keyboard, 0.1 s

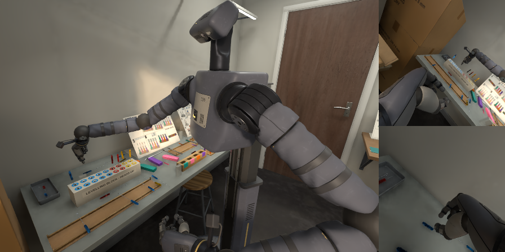R -610 509 876, 6 99 9, -81 0 59, 6, tips 15 32 125, 16 61 125, 7 44 74, -10 40 66, -22 40 59. L -51 452 424, -18 24 95, 98 -5 20, 6, tips 15 -32 125, 15 -62 125, 7 -44 74, -10 -40 66, -21 -39 59. Base. Camera 603, 0 32 95, 100 -1 0

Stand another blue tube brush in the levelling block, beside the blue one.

R> f7
